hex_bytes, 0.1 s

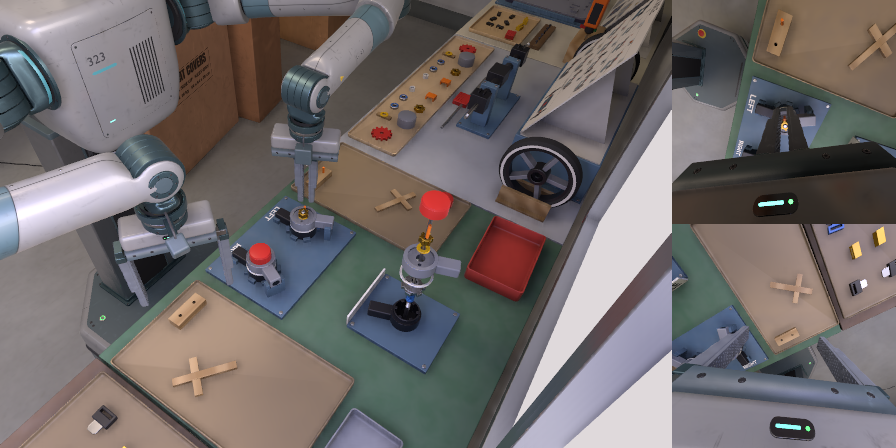R -221 694 483, 0 100 0, -94 0 -33, 128. L -33 750 766, 0 100 0, 99 0 -10, 12. Base. Camera 1642, 3 74 67, 100 -4 0

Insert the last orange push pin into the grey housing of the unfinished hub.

8008008008008008000008E784D7FD80180059EE8B800800800
